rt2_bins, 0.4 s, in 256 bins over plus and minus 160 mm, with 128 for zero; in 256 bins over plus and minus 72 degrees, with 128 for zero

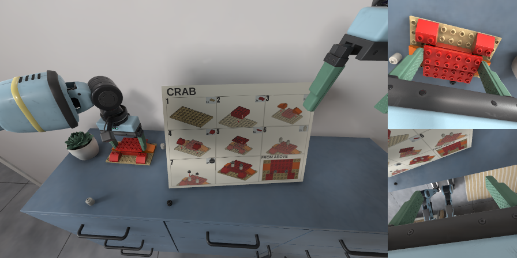R 458 -242 306, 0 0 -100, 0 -100 0, 110. L 568 249 44, 1 0 -100, 4 100 0, 95. Base. Camera 243 4 438, 73 4 -68, 5 -100 0

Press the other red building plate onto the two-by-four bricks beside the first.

0 128 128 128 128 128 128 0 128 128 121 128 128 128 65 128 128 128
